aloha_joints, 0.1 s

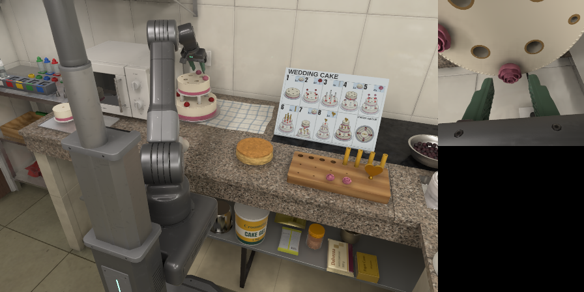R joints -24 57 40 -14 56 29, 826 227 209, 50 0 -87, 0 100 0, 42. Torso joints 484. Base. Camera -577 -417 743, 78 30 -54, 35 -94 -1
[-0.424, 0.996, 0.694, -0.247, 0.979, 0.510, 0.38, 0.484, 0.000, 0.000, 0.000]

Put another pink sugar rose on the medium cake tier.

[-0.415, 0.956, 0.698, -0.237, 1.012, 0.489, 0.38, 0.484, 0.000, 0.000, 0.000]
